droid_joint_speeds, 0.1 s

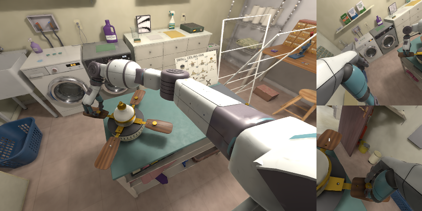R joints 88 11 -81 55 109 -78 -81, 761 100 121, 0 -1 -100, -48 88 -1, 15, tips 21 40 153, 34 77 155, 9 75 154. L joints 13 84 45 125 89 -98 31, 455 478 558, 0 0 -100, -100 0 0, 119, tips 21 14 152, 30 -130 154, 6 -130 154. Torso joints 531. Base. Head -25 46. Camera 148 -33 689, 63 -29 -72, -42 -91 0

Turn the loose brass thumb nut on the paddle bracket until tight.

[0.20, 0.46, -0.44, 0.89, -0.35, 1.19, 1.96, 1.00, 0.000, 0.000, 0.000, 0.000, 0.000, 0.000, 0.000, 0.000, 0.000, 0.04, 0.01, 0.04, -0.02, 0.02, -0.02, -0.02, 0.00, 0.000, 0.000, 0.000, 0.000, 0.000, 0.000, 0.000, 0.000, 0.000, -0.015, 0.000, 0.000, 0.00, 0.00, 0.00]
